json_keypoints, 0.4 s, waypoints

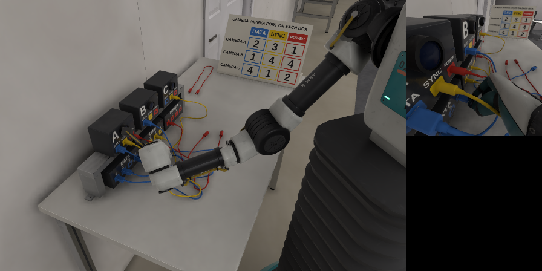R 527 -439 32, 38 -41 -83, -71 -70 1, 0, tips 14 38 124, 17 51 126, 6 45 63, -10 43 56, -22 42 51. Base. Camera 594 328 722, -26 -74 -62, -94 33 1
{"arm": {"points": [481.2, -389.8, 132.0, 534.0, -431.5, 32.1, 519.7, -445.5, 32.4], "thumb": [14.4, 37.7, 124.4], "index": [16.6, 51.4, 125.6], "middle": [6.1, 45.0, 62.8], "ring": [-10.4, 42.6, 56.1], "little": [-22.0, 41.9, 51.0]}, "base": [0.0, 0.0, 0.000]}

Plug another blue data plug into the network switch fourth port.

{"arm": {"points": [486.3, -394.7, 132.6, 540.0, -436.6, 33.3, 525.6, -450.8, 33.6], "thumb": [21.1, 78.4, 101.5], "index": [25.7, 10.6, 98.3], "middle": [6.1, 45.0, 62.7], "ring": [-10.6, 42.9, 56.0], "little": [-21.4, 41.3, 51.1]}, "base": [0.2, -0.2, 0.000]}
